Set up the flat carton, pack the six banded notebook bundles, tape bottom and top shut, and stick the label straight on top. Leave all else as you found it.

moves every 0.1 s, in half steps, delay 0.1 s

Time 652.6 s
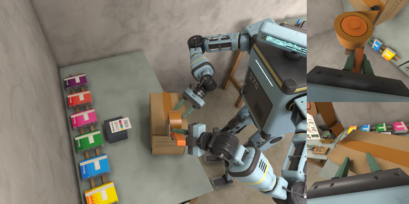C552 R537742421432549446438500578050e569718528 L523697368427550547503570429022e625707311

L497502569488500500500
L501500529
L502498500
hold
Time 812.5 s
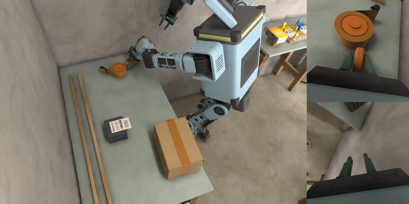C552 R521745615463591520420458543034e604663634 L457797565441573465449500586046e501732513

hold
L500496502
L511478508
L524458515
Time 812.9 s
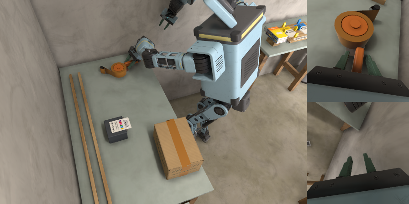C552 R521745615463591520420458543034e604663634 L458795566441572464449500586050e500731513

L529448518
L527444518500500500490
L516430511e487464502
L505414505e480454496
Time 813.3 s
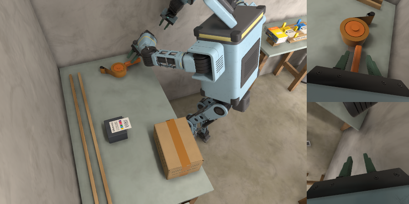C552 R521745615463591520420458543034e604663634 L463782569441572465449500586040e498726513

L500406500e479452492
L500406498500498500500e481456492
L498402500e482442497
L500412500e486430499
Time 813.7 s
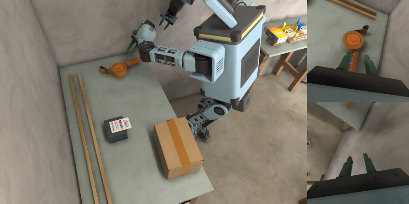C552 R521745615463591520420458543034e604663634 L463762569441572465449500586040e494715512

L500442502e492448500
Le498480502
hold
L498498500
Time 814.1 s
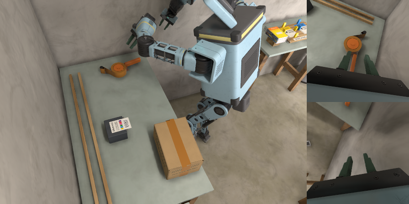C552 R521745615463591520420458543034e604663634 L463755569441572464449500586040e493708512

hold
B499501504
B496504512
B492507522
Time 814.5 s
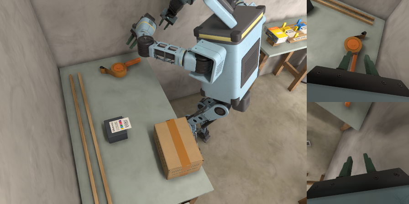C552 R520745613462591520420458542034e602663633 L462754566441572463447500585040e493708509

B489510532
B486513541
B483515548
B480517555
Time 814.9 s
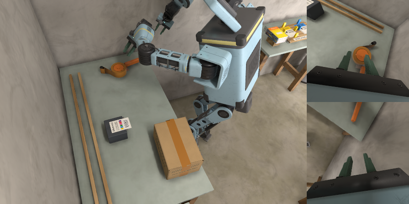C552 R510745594461591515415458532034e590663623 L459755541446572457438500578040e496708488

B478519562
B476521567
B474522572
B472523576
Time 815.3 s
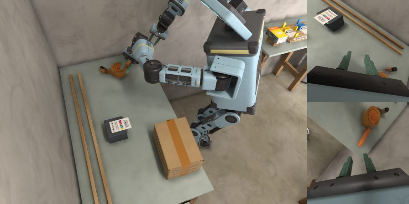C552 R500745558458591507411458515034e572663603 L460755496455572447423500564040e507708452

B471524579
B471524580
B470524582
B470524582
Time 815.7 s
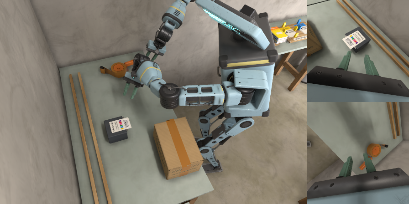C552 R497745514458591497410458493034e556663575 L473755444469572438410500544040e530708412

B471524581
B472524578
B473523575
L500500502 B475521570
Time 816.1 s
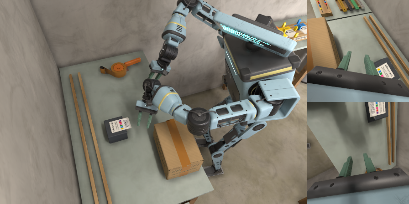C552 R505745471460591487414458471034e548663544 L498755397485572433402500522040e560708380

B477519565
B479518558
B482516552
B485514545
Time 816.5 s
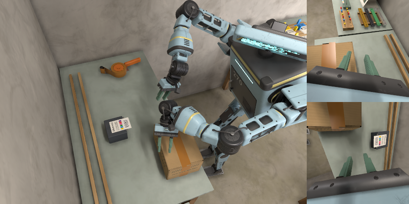C552 R516745443462591481420458458034e546663525 L521754370496572431400500506040e582708364

B487511537
B490509528
B494506518
B497503509
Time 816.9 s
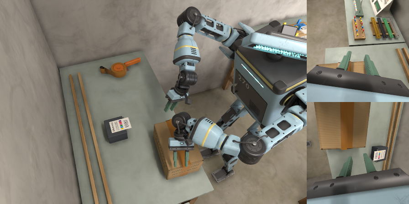C552 R525745427464591477425458450034e547663510 L538754354503572431400500495040e601708354

hold
hold
hold
hold
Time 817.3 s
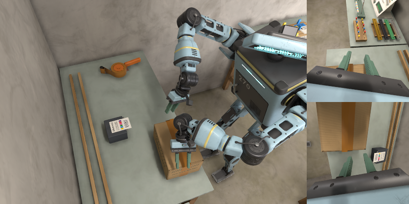C552 R525745426465591477425458449034e547663508 L539754353504572431400500494040e604708353

hold
hold
hold
R462514509493506515500e489522512 L497492514512524490474e509474483
R424528516486510528500e479548526 L497486526524548482500e518460469
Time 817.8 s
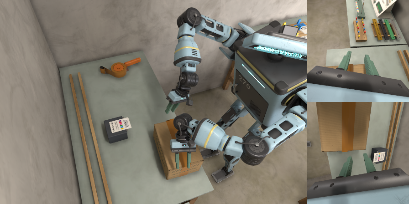C552 R525745426463590476425456450034e546665509 L539755353503573432400501496040e604706352

R409534519483512533500e470572537 L498482530531556479500
R409534519481514535500 L500484533531556478500
R413540520481514535500 L500482533531558478500
R419546517483514535500 L499482535531558478500
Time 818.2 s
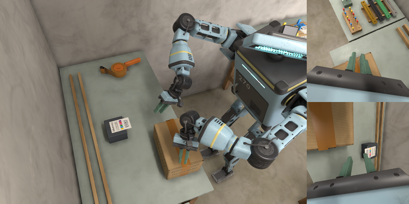C552 R505753430440575471435434464034e541679515 L539750360490586451409512539014e609701345

R424554516483514535500e483596513 L501486535529558477500
R426558516481512535500e487606512 L503490537529558477500
R427558518481512535500 L504494542531558478500
R434550516483512533500 L504494542531556479500
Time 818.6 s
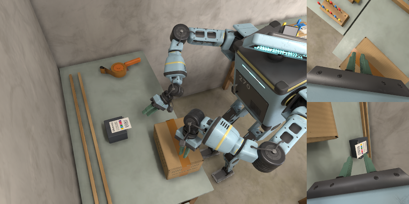C552 R489764433421553469451415479034e539699516 L539747368489596476437512577014e612700342

R461534511490508522500 L508498540529556477500
R485512503 L509498538527554479500
L505498525517534487500
L502500511507512495500
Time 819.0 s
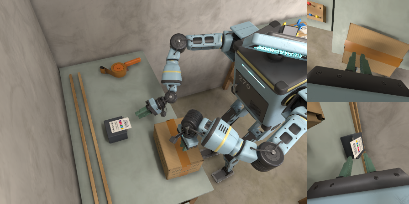C552 R481770435414540470462409487034e539706515 L541747377499600499473501596014e610702344

hold
hold
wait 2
L498500498
R498498500
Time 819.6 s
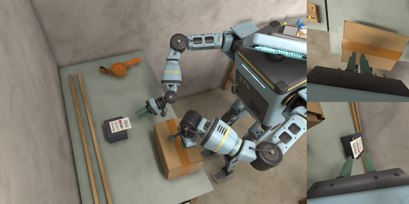C552 R482770435414541470462409487034e539706515 L541747377500600500475500597014e610702344

hold
R498500500
hold
L500502500
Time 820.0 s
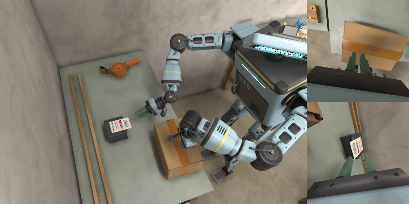C552 R481770435414541470462409487034e539706515 L541747377500600500475500597014e610702344

R496508497497500507500
R487524493494500521500
R483536493490502529500 L500500500
R482536490488500532500e513564466
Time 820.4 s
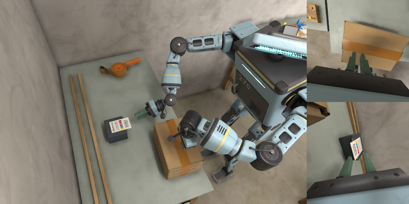C552 R479773434410531469471405489034e539710514 L541747377500600500475500597014e610702344

R482532490488500530500e516558462
R478528490491500527500
R476520489494500521500
R472510488495500515500e516544481
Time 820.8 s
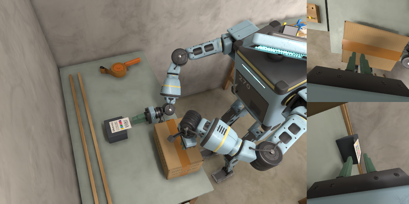C552 R475780432406509468491400497034e543723506 L541747377500600500475500597014e610702344

R469504490496500511500e515536485 Le500494498
R471504490497500507500
R477498491499500506466
hold
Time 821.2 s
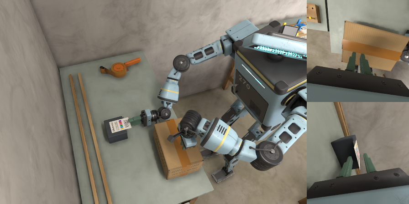C552 R468781430405500468500400500024e546731500 L541747377500600500475500597014e610701344

hold
hold
hold
hold
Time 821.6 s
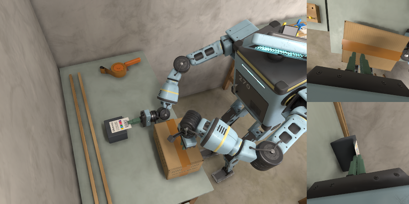C552 R468781430405500468500400500000e546731500 L541747377500600500475500597014e610701344

hold
hold
R507476503
R519448508503500496500
R531424510504498491500
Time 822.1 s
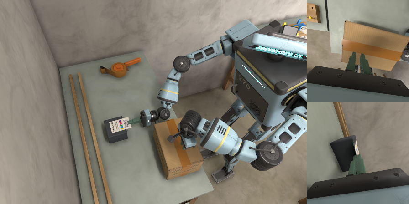C552 R469778430405501468499400500000e544727504 L541747377500600500475500597014e610701344

R531414508507496485500e472418560
R533424498509482483500e478414559
R537440489512468482500
R538458485514460482500
